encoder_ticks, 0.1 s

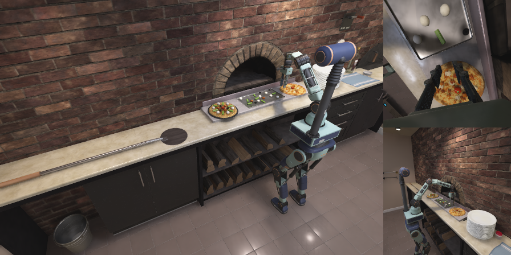R joints -12 38 -43 80 26 72 -117, 565 -152 88, 0 0 -100, 99 -10 0, 36. Torso joints 408. Base. Camera -863 1353 1030, 75 -28 -60, -38 -92 -5
1914,2478,1553,2956,2344,2872,712,36,408,0,0,2048

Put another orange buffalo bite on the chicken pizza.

1839,2452,1546,3000,2334,2861,826,36,407,0,0,2048
